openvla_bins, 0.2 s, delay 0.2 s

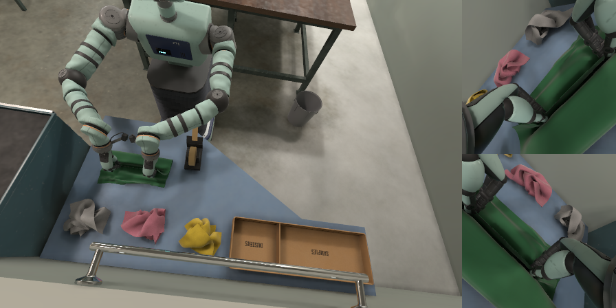R -477 49 877, -3 23 97, -14 96 -23, 0, tips 12 35 105, 17 41 105, 3 40 106. L -331 72 883, -8 22 97, 14 -96 23, 0, tips 12 -35 106, 14 -43 105, 4 -39 106. Base. Camera 875, 11 -43 -90

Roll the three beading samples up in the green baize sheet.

128 128 129 127 128 128 0 128 128 128 128 128 128 128 128 128 128 128 128 126 129 128 0 128 128 128 128 128 128 128 128 128 128 128 128
